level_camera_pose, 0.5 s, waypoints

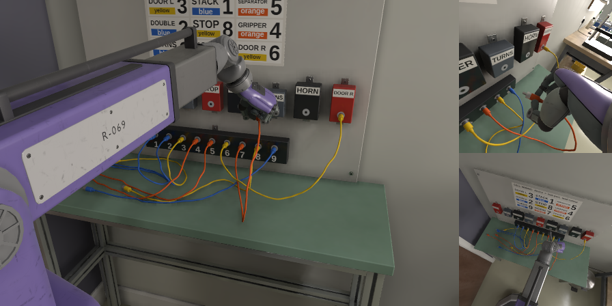R 71 344 926, -9 93 35, 100 10 0, 0, tips 18 36 103, 19 59 104, 7 33 70, -8 29 64, -17 31 56. Base. Camera 1367, 0 42 91, 100 1 0
R518586481491593535600510500000t500500500i500500500m500500500r500500500l500500500 B500500500

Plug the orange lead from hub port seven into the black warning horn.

R546588489501594535596508474000t501509495i502490494m500500501r499500499l501500501
